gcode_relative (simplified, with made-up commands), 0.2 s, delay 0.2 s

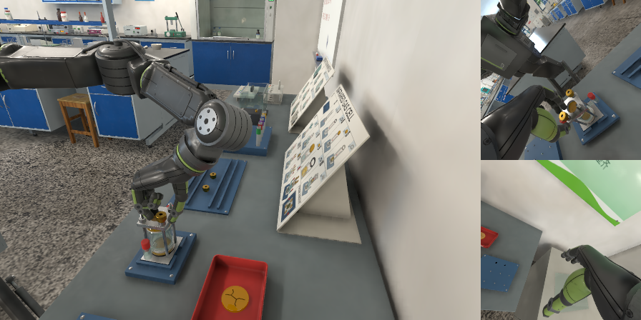R 502 -149 423, 0 0 -100, 100 0 0, 96, tips 15 -12 123, 21 106 124, 4 106 125, -13 107 122, -28 104 102. L 485 244 134, -7 -12 -99, 98 16 -9, 25, tips 15 -27 124, 24 -67 126, 7 -67 125, -10 -40 66, -22 -40 58. Base. Camera 787 -55 467, -38 79 -48, 90 44 1

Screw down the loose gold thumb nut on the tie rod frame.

T1 G91 G1 X0.4 Y-0.6 Z-0.2
T2 G91 G1 X-0.8 Y0.3 Z2.6 A0.3 B-0.1 C15.1 S25.8
T2 M100 (little) 0.9 0.1 0.6
